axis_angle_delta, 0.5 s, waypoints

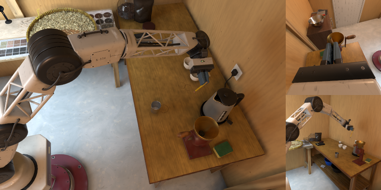R 1012 86 447, -8 -95 -29, -100 9 0, 6. Camera 592 -340 1169, 16 49 -86, 97 -23 5

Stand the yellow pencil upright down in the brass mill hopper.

position: -0.7 -7.8 4.5; rotation: -0.66 -0.04 0.75 22.5; gripper: 0.0
